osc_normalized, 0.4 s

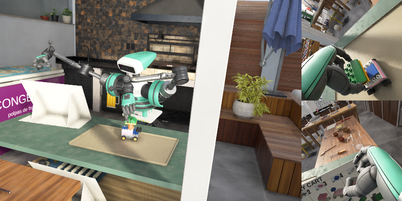R 580 -421 339, 20 80 -57, 97 -25 -1, 22, tips 16 21 106, 17 73 107, 6 44 74, -10 40 66, -22 39 59. L 514 250 130, -12 21 -97, -88 -47 1, 39, tips 16 -10 124, 15 -82 125, 6 -45 62, -10 -43 56, -22 -42 51. Base. Camera 1533 996 568, -83 -49 -25, -53 85 7

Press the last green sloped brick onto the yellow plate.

[0.000, 0.000, 0.000, 0.000, 0.000, 0.000, 0.53, 0.000, 0.000, 0.000, 0.000, 0.000, 0.000, 0.000, 0.000, 0.000, 0.000, 0.000, 0.000, 0.000, 0.000, 0.000, -0.007, 0.001, -0.036, 0.000, 0.000, 0.000, 0.51, 0.000, 0.000, 0.000, 0.000, 0.000, 0.000, 0.000, 0.000, 0.000, 0.000, 0.000, 0.000, 0.000, 0.000, 0.000, 0.000, 0.000, 0.000]
